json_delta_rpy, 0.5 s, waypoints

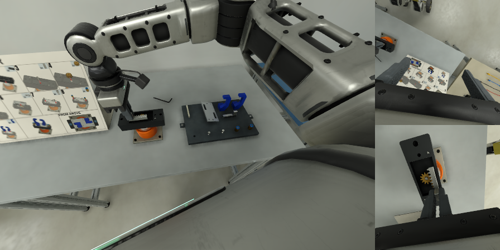R 429 44 141, 0 0 -100, -97 24 0, 8. L 325 393 495, 0 0 -100, 0 100 0, 110. Base. Head -23 54. Camera 107 -28 459, 54 -23 -81, -39 -92 0

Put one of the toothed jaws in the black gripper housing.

{"right": {"position": {"x": 4.8, "y": -1.5, "z": -8.8}, "rotation": {"roll": 3.3, "pitch": 15.0, "yaw": 0.4}, "grip": 0.00}, "left": {"position": {"x": 0.0, "y": -0.1, "z": -0.1}}, "head": {"pan": 0.2, "tilt": -0.1}}
